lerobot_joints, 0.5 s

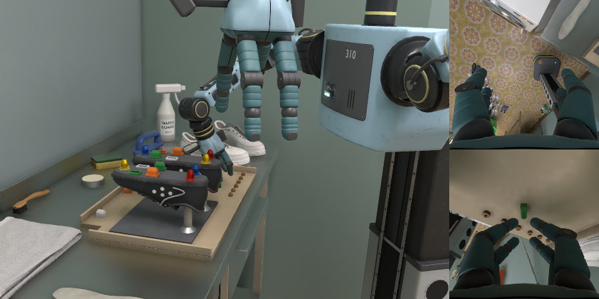R joints 71 84 -103 113 84 -86 109, 268 -403 958, -42 -8 -91, 20 -98 0, 17, tips 18 -16 131, 19 17 131, -19 17 131, -19 -17 131. L joints -11 128 20 93 -52 93 -75, 430 388 1312, 0 0 -100, 0 -100 0, 112, tips 19 66 131, 19 -66 131, -19 -66 131, -19 66 131. Torso joints 841. Base. Camera 574 853 1413, -23 -93 -28, -97 23 3
{"right_j1.pos": 71.1, "right_j2.pos": 84.3, "right_j3.pos": -102.5, "right_j4.pos": 113.1, "right_j5.pos": 83.7, "right_j6.pos": -85.7, "right_j7.pos": 108.9, "right_grip.pos": 16, "right_thumb_x.pos": 18.3, "right_thumb_y.pos": -16.4, "right_thumb_z.pos": 131.3, "right_index_x.pos": 18.6, "right_index_y.pos": 17.2, "right_index_z.pos": 131.3, "right_middle_x.pos": -18.6, "right_middle_y.pos": 16.9, "right_middle_z.pos": 131.3, "right_ring_x.pos": -18.6, "right_ring_y.pos": -16.6, "right_ring_z.pos": 131.2, "left_j1.pos": -10.9, "left_j2.pos": 128.1, "left_j3.pos": 20.4, "left_j4.pos": 93.3, "left_j5.pos": -52.3, "left_j6.pos": 93.2, "left_j7.pos": -74.8, "left_grip.pos": 100, "left_thumb_x.pos": 18.6, "left_thumb_y.pos": 66.1, "left_thumb_z.pos": 131.0, "left_index_x.pos": 18.6, "left_index_y.pos": -66.1, "left_index_z.pos": 131.0, "left_middle_x.pos": -18.6, "left_middle_y.pos": -66.1, "left_middle_z.pos": 131.0, "left_ring_x.pos": -18.6, "left_ring_y.pos": 66.1, "left_ring_z.pos": 131.0, "t1.pos": 841.4, "forward.pos": 0.0, "left.pos": 0.0, "turn_left.pos": 0.0}

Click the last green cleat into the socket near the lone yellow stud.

{"right_j1.pos": 69.8, "right_j2.pos": 82.6, "right_j3.pos": -103.1, "right_j4.pos": 111.4, "right_j5.pos": 83.2, "right_j6.pos": -83.8, "right_j7.pos": 109.1, "right_grip.pos": 16, "right_thumb_x.pos": 18.3, "right_thumb_y.pos": -16.4, "right_thumb_z.pos": 131.2, "right_index_x.pos": 18.6, "right_index_y.pos": 17.0, "right_index_z.pos": 131.2, "right_middle_x.pos": -18.6, "right_middle_y.pos": 16.9, "right_middle_z.pos": 131.5, "right_ring_x.pos": -18.6, "right_ring_y.pos": -16.7, "right_ring_z.pos": 131.1, "left_j1.pos": -10.9, "left_j2.pos": 128.2, "left_j3.pos": 20.5, "left_j4.pos": 93.3, "left_j5.pos": -52.3, "left_j6.pos": 93.2, "left_j7.pos": -74.8, "left_grip.pos": 100, "left_thumb_x.pos": 18.6, "left_thumb_y.pos": 66.1, "left_thumb_z.pos": 131.0, "left_index_x.pos": 18.6, "left_index_y.pos": -66.1, "left_index_z.pos": 131.0, "left_middle_x.pos": -18.6, "left_middle_y.pos": -66.1, "left_middle_z.pos": 131.0, "left_ring_x.pos": -18.6, "left_ring_y.pos": 66.1, "left_ring_z.pos": 131.0, "t1.pos": 841.4, "forward.pos": -0.1, "left.pos": -0.1, "turn_left.pos": 0.0}
